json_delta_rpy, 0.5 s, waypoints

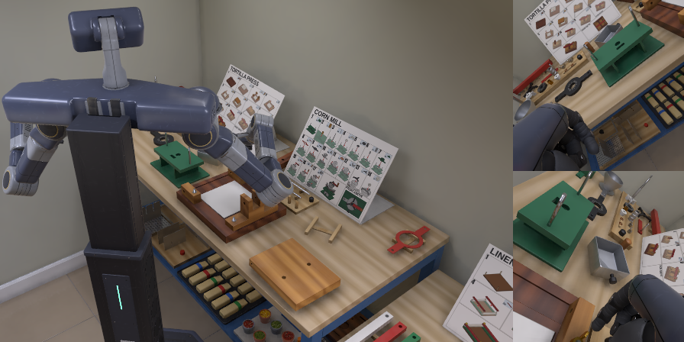R 471 -276 125, 0 0 -100, 78 62 0, 7, tips 15 31 125, 15 62 125, 7 44 75, -10 40 66, -21 39 59. L 389 366 207, 0 0 -100, -70 71 0, 9, tips 18 -30 107, 18 -64 108, 7 -44 74, -10 -40 66, -21 -39 60. Base. Camera -1198 -497 1172, 83 8 -54, 10 -99 1

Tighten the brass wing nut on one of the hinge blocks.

{"right": {"position": {"x": 0.0, "y": -0.2, "z": -13.3}, "rotation": {"roll": -0.1, "pitch": 0.2, "yaw": 31.1}, "grip": 0.08, "thumb": {"thumb_x": -0.6, "thumb_y": -0.1, "thumb_z": -0.4}, "index": {"index_x": -0.4, "index_y": 0.7, "index_z": 0.4}, "middle": {"middle_x": 0.0, "middle_y": -0.1, "middle_z": 0.0}, "ring": {"ring_x": 0.0, "ring_y": 0.0, "ring_z": 0.2}, "little": {"little_x": 0.3, "little_y": 0.0, "little_z": 0.0}}, "left": {"position": {"x": 0.2, "y": 0.0, "z": 0.0}, "thumb": {"thumb_x": 0.0, "thumb_y": 0.0, "thumb_z": 0.6}, "index": {"index_x": 0.0, "index_y": 0.1, "index_z": -0.1}, "middle": {"middle_x": 0.0, "middle_y": -0.1, "middle_z": 0.2}, "ring": {"ring_x": -0.1, "ring_y": 0.0, "ring_z": 0.0}, "little": {"little_x": -0.3, "little_y": -0.3, "little_z": -0.2}}}
